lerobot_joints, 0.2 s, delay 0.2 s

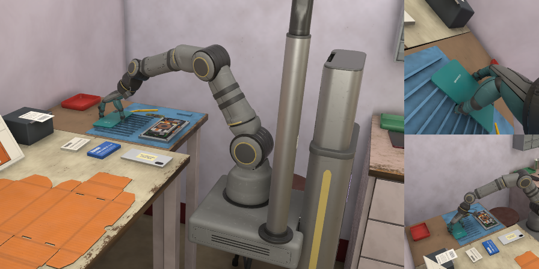R joints 5 26 -15 86 29 35 -38, 592 -118 13, 1 -3 -100, 100 2 1, 71, tips 13 -1 105, 18 84 106, 4 83 105. Torso joints 340. Base. Camera -214 1134 581, 32 -86 -39, -93 -36 3
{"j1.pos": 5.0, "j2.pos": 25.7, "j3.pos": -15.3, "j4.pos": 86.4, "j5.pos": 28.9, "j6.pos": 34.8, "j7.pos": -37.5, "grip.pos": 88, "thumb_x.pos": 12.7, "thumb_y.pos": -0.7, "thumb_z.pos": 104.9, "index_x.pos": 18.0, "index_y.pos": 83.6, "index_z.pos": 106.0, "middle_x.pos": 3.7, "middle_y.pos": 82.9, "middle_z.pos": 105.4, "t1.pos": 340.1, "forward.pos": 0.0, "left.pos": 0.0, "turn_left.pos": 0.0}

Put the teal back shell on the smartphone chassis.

{"j1.pos": 4.5, "j2.pos": 24.9, "j3.pos": -16.0, "j4.pos": 84.9, "j5.pos": 27.7, "j6.pos": 37.0, "j7.pos": -36.1, "grip.pos": 70, "thumb_x.pos": 12.7, "thumb_y.pos": 9.4, "thumb_z.pos": 105.8, "index_x.pos": 17.9, "index_y.pos": 77.2, "index_z.pos": 107.5, "middle_x.pos": 3.7, "middle_y.pos": 78.5, "middle_z.pos": 105.5, "t1.pos": 340.1, "forward.pos": 0.0, "left.pos": -0.2, "turn_left.pos": 0.0}
